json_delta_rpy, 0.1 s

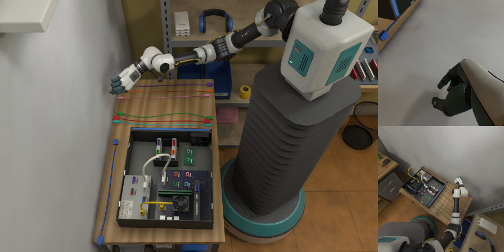R 604 -472 215, 71 -51 -49, 63 77 11, 10, tips 15 29 124, 15 64 126, 7 44 74, -10 40 66, -21 39 59. Base. Camera 810 497 1215, -31 -51 -81, -85 52 0

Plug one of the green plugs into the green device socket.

{"arm": {"position": {"x": -7.2, "y": -1.7, "z": -25.1}, "rotation": {"roll": -0.1, "pitch": 1.2, "yaw": -0.7}, "grip": 0.09}}
